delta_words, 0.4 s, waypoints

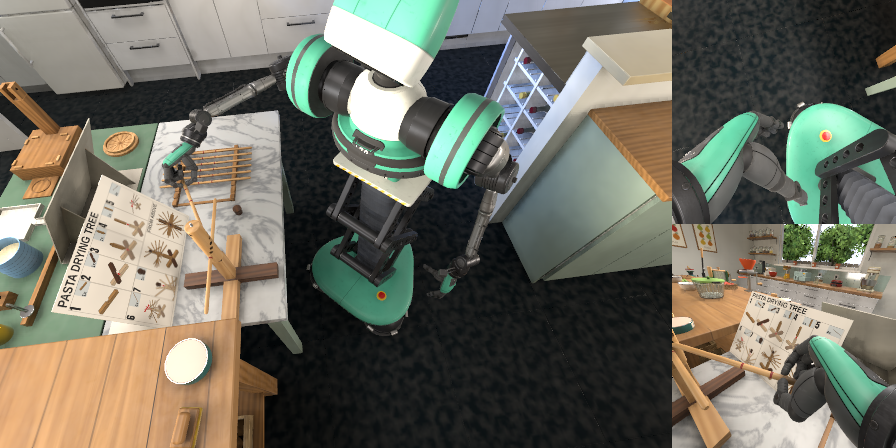R -497 744 608, 11 80 -59, -84 -24 -48, 0, tips 17 34 107, 19 54 109, 7 44 68, -10 41 60, -21 40 55. L 339 1199 472, -50 72 47, -18 -62 76, 96, tips 15 12 123, 21 -106 124, 4 -106 125, -13 -107 122, -28 -104 102. Base. Camera 1718, -3 85 53, 100 3 0

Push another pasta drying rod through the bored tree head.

R right 8 near 12t500503499i500497499m500500500r500500500l500500500 L near 1 tipaway 0t500500500i500500500m500500500 B500500500
